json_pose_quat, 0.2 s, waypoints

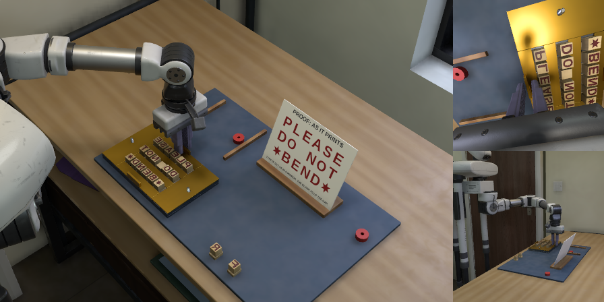R 691 23 42, 0 0 -100, -98 20 0, 13. Base. Camera -46 -636 1036, 56 41 -72, 59 -81 0
{"arm": {"position": [0.691, 0.023, 0.042], "rotation": [0.002, 0.633, -0.774, -0.001], "gripper": 0.013}, "base": [0.000, 0.000, 0.000]}

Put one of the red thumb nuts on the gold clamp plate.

{"arm": {"position": [0.692, 0.016, 0.065], "rotation": [0.002, 0.636, -0.771, 0.001], "gripper": 0.037}}
